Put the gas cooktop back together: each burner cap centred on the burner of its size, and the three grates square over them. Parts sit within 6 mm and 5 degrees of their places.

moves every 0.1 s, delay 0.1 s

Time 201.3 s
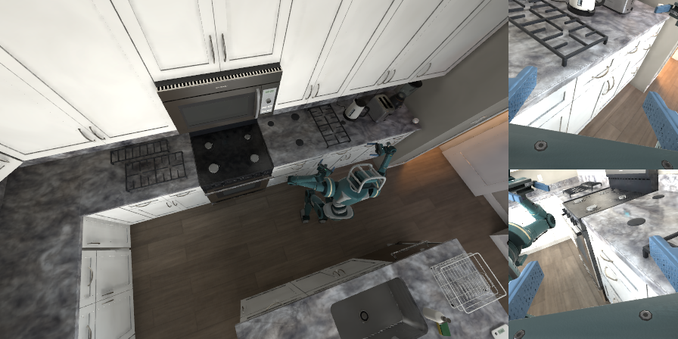C567 R796869463400507504504502600110e855930422 L685861418560529575578501437110e612908393

hold
R500498500 L500498500
R500494500e500494500 L500494500e500494500
R500489500e500488499 L500489500e501489502
R500483500e500483499 L500483500e501483502
R500479500e500479501 L500479500e500479499
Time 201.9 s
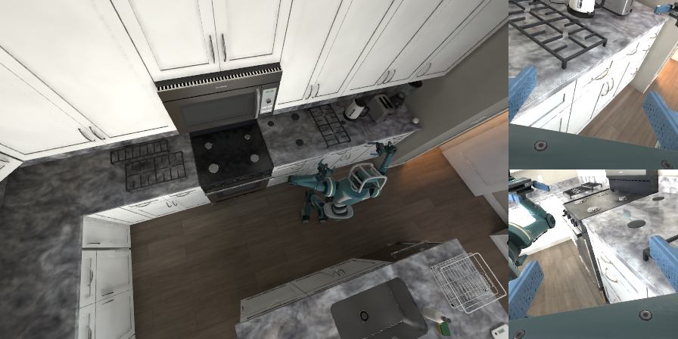C567 R796866463400507504504502600110e855927422 L685858418560529575578501437110e612905393

R500474500e500476502 L500474500e498474494
R500473500e500475502 L500473500e498473494
R500477499e500477500 L500477500e500477499
R500479500e500478500 L500478500e500479501
R500478500e500478500 L500478500e500478501
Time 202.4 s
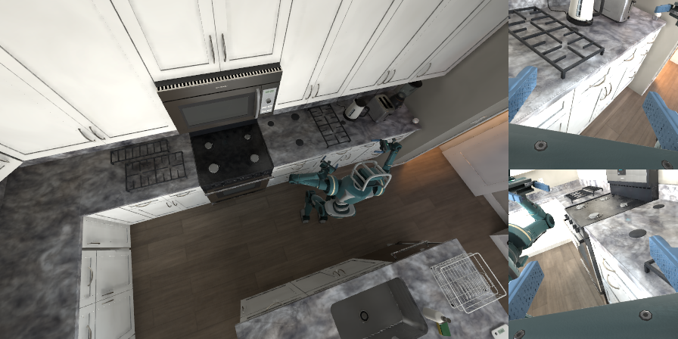C567 R796852463400507503504502600110e855914422 L685844418560529575578501437110e611892391

R500479500e500479500 L500479500e500479501
R500479500e500479500 L500479500e500479500
R500479500e500479500 L500479500e500479500
R500479500e500479500 L500480500e500480500
R500481500e500480499 L500481500e500481501
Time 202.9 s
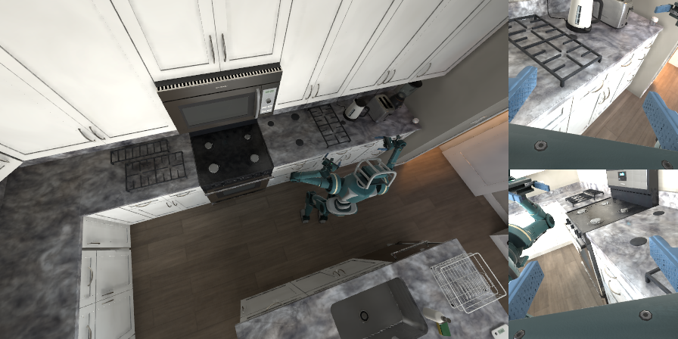C567 R796840463400507503504502600110e855902422 L685832418560529575578501437110e611880391

R500480500e500480499 L500479500e500479501
R500479500e500479500 L500479500e500479501
R500480500e500480500 L500480500e500480501
R500480500e500480500 L500480500e500480500
R500482500e500481499 L500482500e501482502
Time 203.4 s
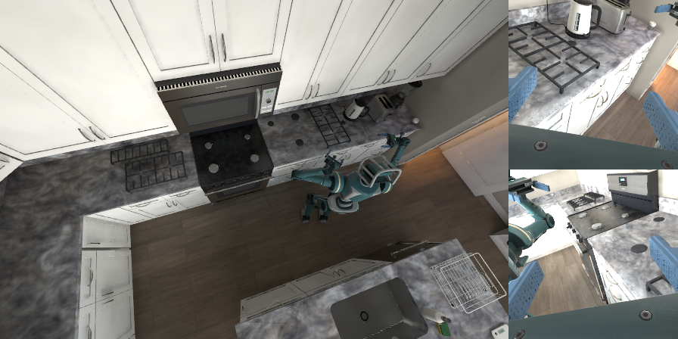C567 R796829463400507503504502600110e855891422 L685821418560529575578501437110e611869391

R500486500e500484497 L500485500e502486507
R500491500e500490498 L500491500e502491506
Re500496499
hold
hold
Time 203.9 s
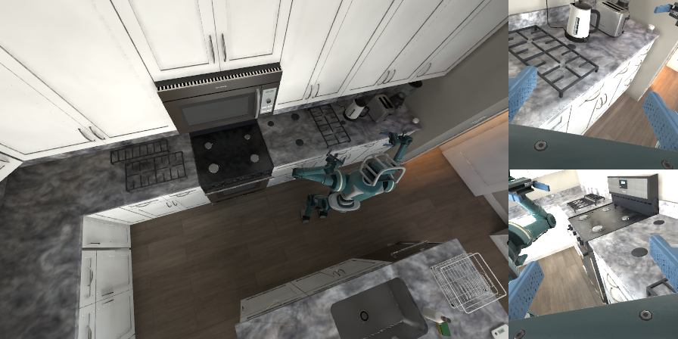C567 R796824463400507504504502600110e855884421 L685816418560529575578501437110e612862394

L500500501500500500474
R501503501499502499500 L499506508499499501500
R503507502499503498500 L497514517497499502500
R505512503498505496500 L495522527495498503500
R506516504497507495500 L494529535494497503500
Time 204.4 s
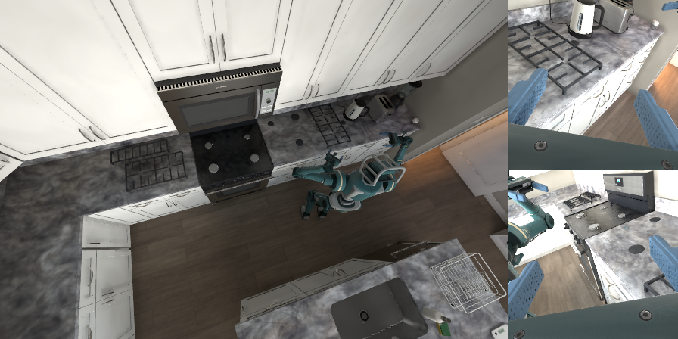C567 R797826464401509507507503600110e856885420 L684820424559532574578500438086e613865396

R508519505497509495500 L493532539494497504500
R509521505497510494500 L492534541494497504500
R509522505497511493500 L492535541493496504500
R509522505496511493500 L492534541493496505500
R510522505496510493500 L492534541494496505500
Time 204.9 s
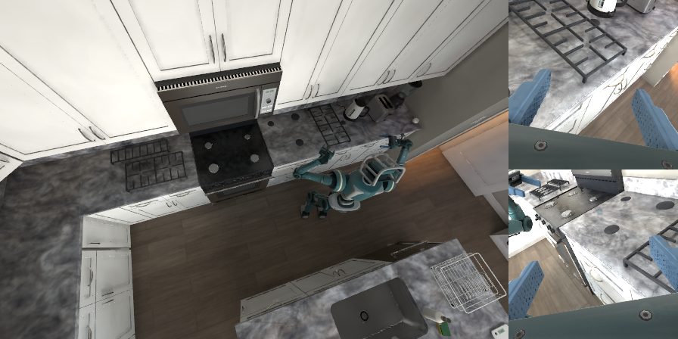C567 R801837467405521524526507596110e862886411 L679838446552545573582498443084e620881401

R510523505496510493500 L492535542494496504500
R510522505497510493500 L492534542493496504500
R510523504497510493500 L491534542493496505500
R510523504496511493500 L491534542494496505500
R510523504496511494500 L491534542494496504500
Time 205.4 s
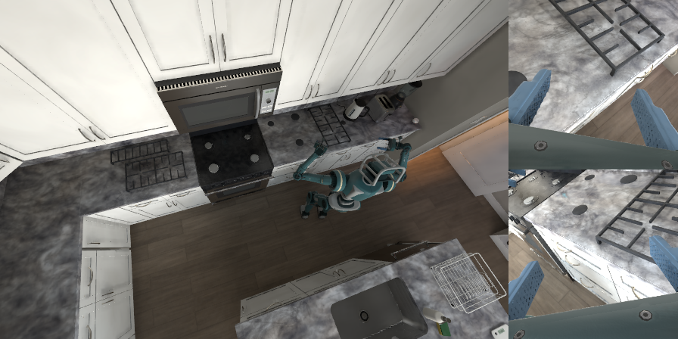C567 R807850469415535540545508589110e867887400 L674857469543558569586498448084e622888400

R511522504496510494500 L491534542494497504500e506502511
R511522505496510493500 L492534543494497505500e509502516
R511522505497510493500 L492533543494496505500e510501518
R511522504497511493500 L491533542494496504500e512501519
R510523503496511493500 L491533542494496504500
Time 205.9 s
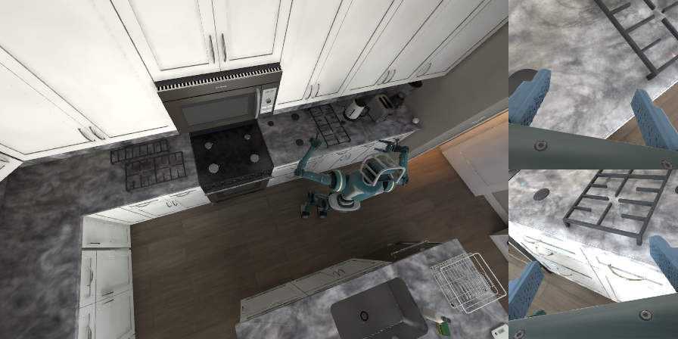C567 R813862472430548553563507577110e869887391 L668876492534570563589498454084e626889406

R510522504496510493500 L491534543494496505500
R511522504496510493500 L491533542494496505500
R511522503496510494500 L491532542494496504500
R509519502497509494500 L492530540494496504500
R508516502497508495500 L492528538495497504500
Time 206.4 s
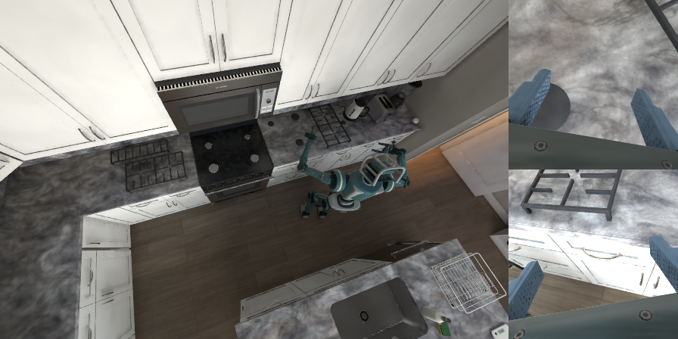C567 R818875474448560561578503563110e871887385 L663895514525580555592498460084e634889419

R506512502498506497500 L493522529496497504500
R504508501499504498500 L495515520497498503500
R502504500 L497506511
R501501500
hold
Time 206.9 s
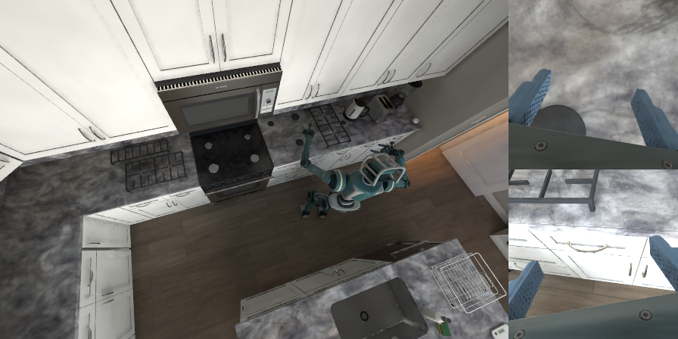C567 R821880475456564563582500557110e871887383 L660904526520584550593500463084e642886429

hold
L499500500500499500500 B500500499
B504500493
B510499481
B517498467
B523496455
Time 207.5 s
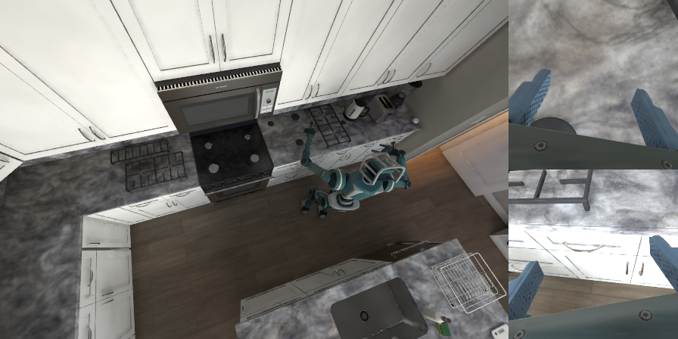C567 R827879474460564566585500552110e872887380 L670904534523584549591500459084e646886438

B528496444
B532495436
B535494431
B537494427
R501501500499500500500 B538494426
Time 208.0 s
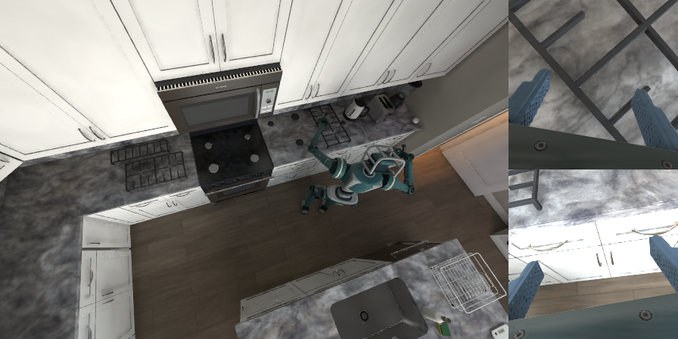C567 R853879469475564573595500532110e876887369 L712904562533584543580500440084e665886469

R500500500 B536494429
B533494434
B529495442
B525496451
B519498462
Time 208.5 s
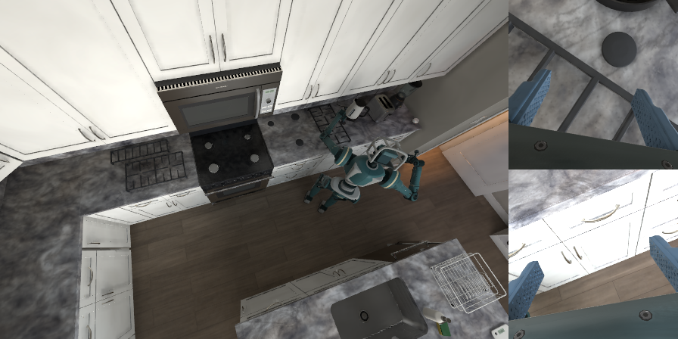C567 R881879457494564576600501508110e878886354 L767904581542584534562500422084e700886505

B512499474
B505499489
hold
hold
hold
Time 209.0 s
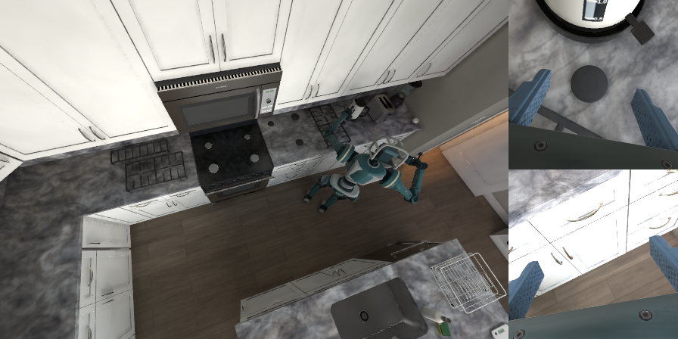C567 R887879452499564577600500501110e878886349 L781904584544584531557500418084e713886514

hold
hold
L503509501
L506520502
L509532503
L511538503
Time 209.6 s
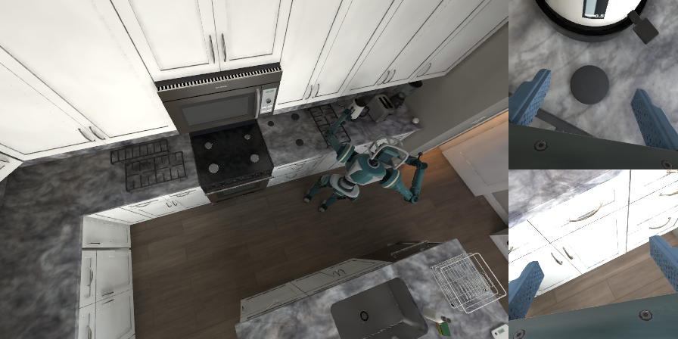C567 R887879452499564577600500501110e878886349 L782908584544584531557500418084e713887513

L509535502
L505526502
L502517501
L500510500
L500504500
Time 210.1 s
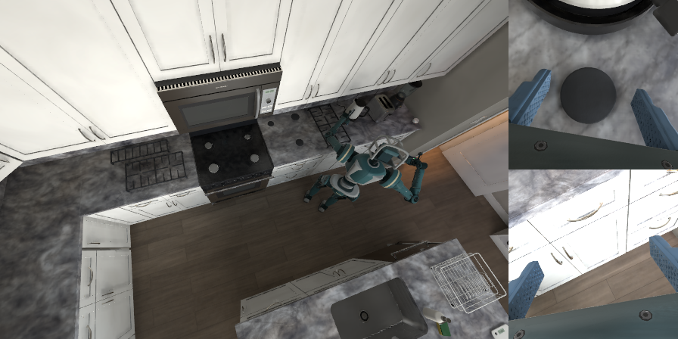C567 R887879453499564576600500501110e878886349 L786925586544584531557500418084e716892511

hold
hold
L500501500500500500460
L500501500500500500460
L500501501500500500460
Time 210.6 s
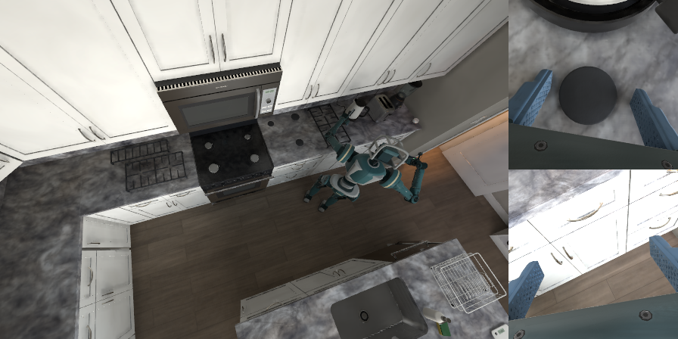C567 R887879452499564577600500501110e878886349 L786925586545584531557500418077e716892510

L499501502500500500460
L499501502501500500460
L500501501501500500490
L500500500500500500490
L499491499500500500490
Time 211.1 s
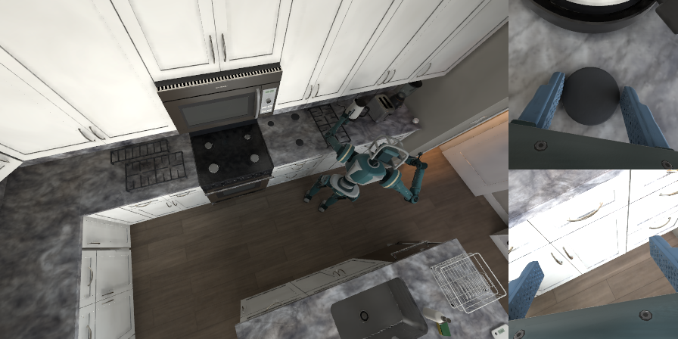C567 R887879452499564577600500501110e878886349 L786925586545584531557500418058e716892510

L497479499
L493465498500499500500
L486458496500498500500e490490505
L472463496500495500500e479494501
L458474496499493500500e468497497
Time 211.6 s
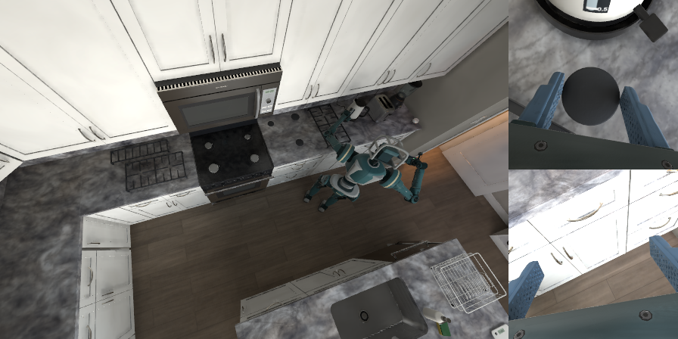C567 R887879453499564576600500501110e878886349 L781910584544584533559500420058e713889512

L449488496499492500500
L446497496500491500500
L446501496500490500500
L445501496499490500500
L445501496499490500500
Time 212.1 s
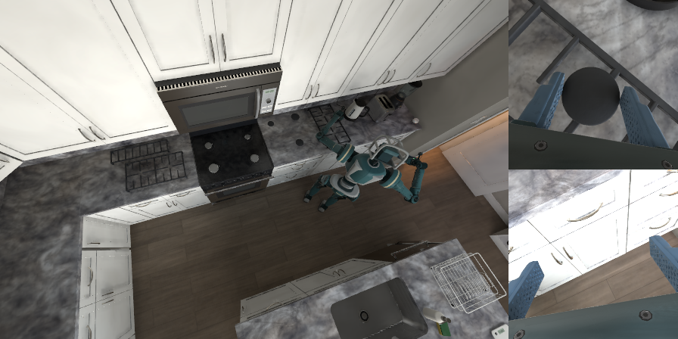C567 R887879453499564577600500501110e878886349 L753905581538584540572500431058e691888507

L444501496499490500500e459491480
L445501496500490500500e462490478
L444502496500490500500e463487476
L445501496500490500500e467487476
L445500496499490500500e474494476
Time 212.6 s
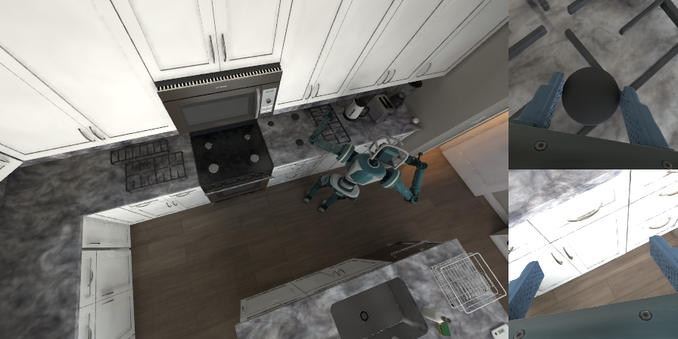C567 R887879453499564577600500501110e878886349 L723905578530583546584500446058e669883494

L445500496499490501500e483505477
L444501496500490501500
L444501496500490501500
L444501496499489501500
L444501495499489501500
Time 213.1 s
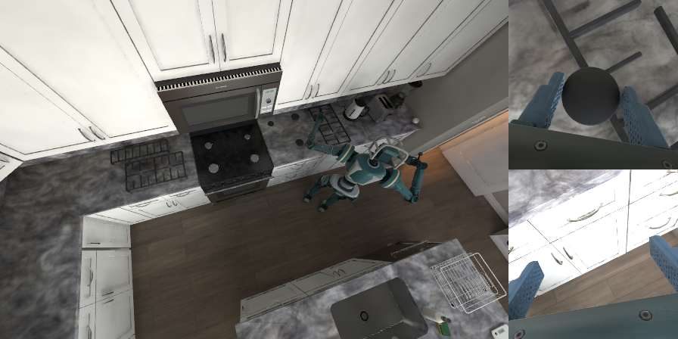C567 R887879453499564577600500501110e878886349 L693904575521583551592500462058e660885481

L444502495500490500500
L443502495500490500500
L443502495499490501500
L444502495499490501500
L445502495499490500500
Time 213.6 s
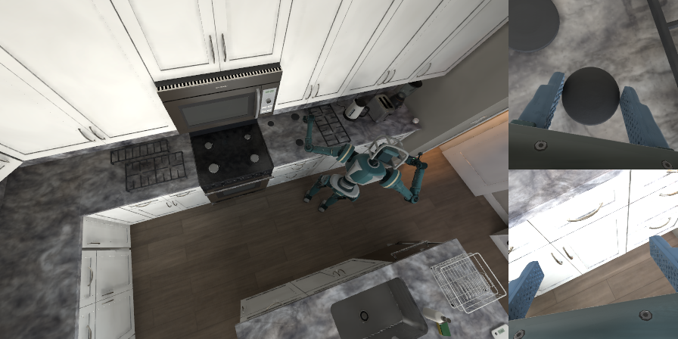C567 R887879453499564577600500501110e878886349 L662904571511584554598500480058e658889473

L447502495500490500500
L451501495500491501500
L461501496500492501500
L474501498500495500500
L487501499
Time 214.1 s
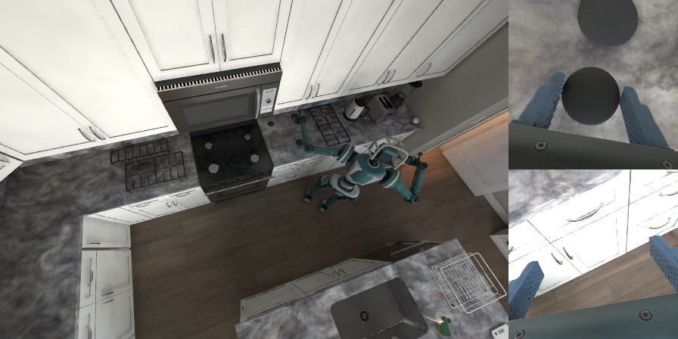C567 R887879453499564577600500501110e878886349 L637905568503584555600500496058e656888471

L496500499499499501500
hold
L501500500500500500500
hold
B497502501
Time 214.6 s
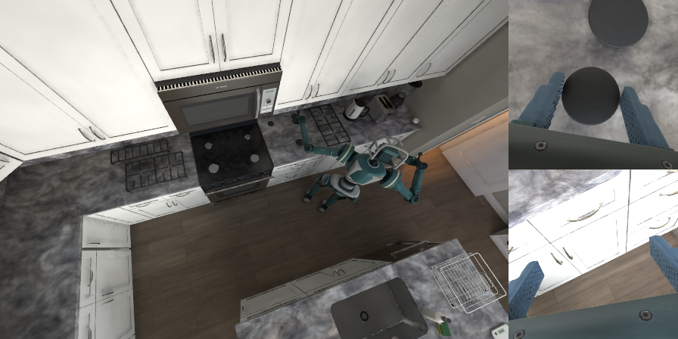C567 R887879453499564576600500501110e878886349 L635905568502584554600500497058e656887471

B493506502
B489510503
B485514504
B481518505
B477521506
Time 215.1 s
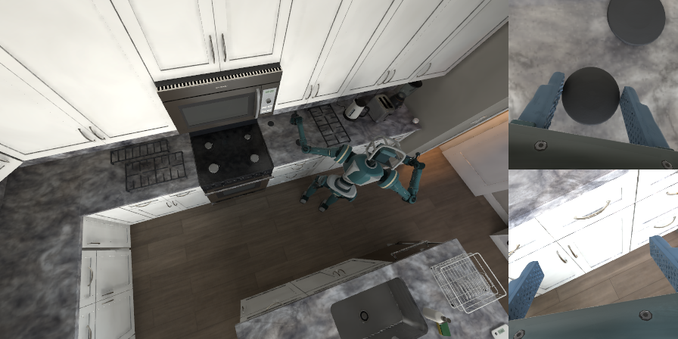C567 R879879452498564576600501503110e872886348 L627905565501584554600500498058e649887469

L499500500 B473524507
B470527508
B468530509
B465532509
B463534509
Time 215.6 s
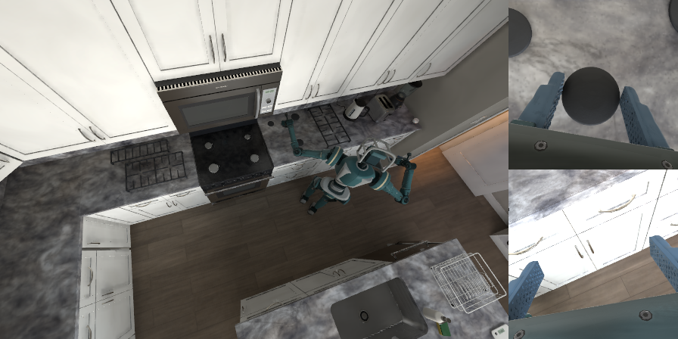C567 R856879450495564576600500506110e854886346 L601905555499584554600500501058e628887460

B461535510
B459537511
B458537511
B459537511
B460537511
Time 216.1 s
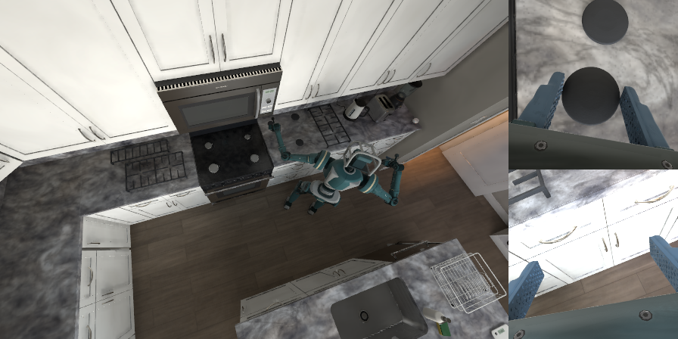C567 R825879446493564576600500509110e828886342 L565905541497584554600500505058e597887448

B460536510
B461535510
B463534510
B466532509
B467530509
